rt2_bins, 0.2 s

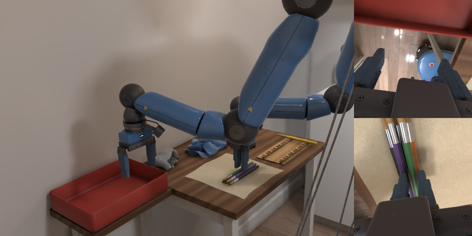R 416 8 36, 0 0 -100, 100 2 0, 19. L 504 409 156, 0 0 -100, 0 -100 0, 94. Base. Camera -393 1121 702, 67 -66 -33, -71 -70 -5

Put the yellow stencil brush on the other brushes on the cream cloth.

0 128 127 134 128 128 128 195 128 128 128 128 128 128 0 128 128 128
